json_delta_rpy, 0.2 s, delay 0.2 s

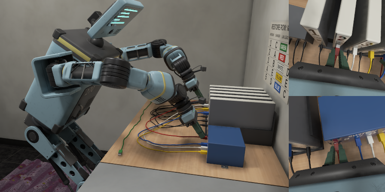R 676 -173 47, 57 1 -82, 2 -100 0, 13. L 663 87 127, 56 1 -83, 1 -100 0, 13. Base. Camera 684 -1250 509, -23 94 -27, 97 24 1

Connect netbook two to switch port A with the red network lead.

{"right": {"grip": 0.00}, "left": {"grip": 0.00}}
